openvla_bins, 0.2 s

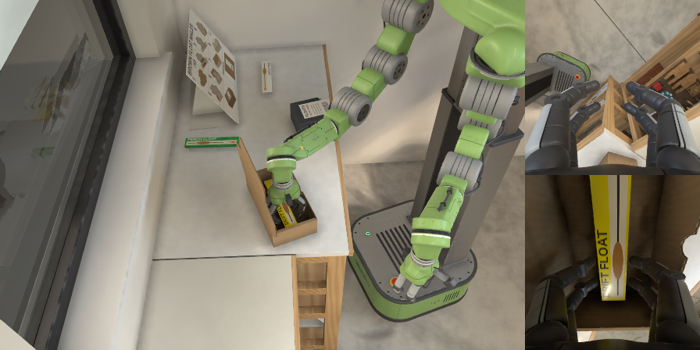R 72 118 1542, 8 64 76, 94 -30 15, 47, tips 18 -31 146, 18 32 146, -18 32 146, -18 -32 146. L 388 287 1263, 8 64 76, -72 56 -39, 37, tips 18 26 147, 18 -26 147, -18 -26 147, -18 26 147. Base. Camera 1302, -8 -64 -76

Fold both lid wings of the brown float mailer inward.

126 109 107 128 128 128 87 128 130 128 128 125 128 128 126 128 128 130 128 97 117 131 131 133 135 75 128 128 128 128 128 128 128 128 128 128 128 128 128 128 128
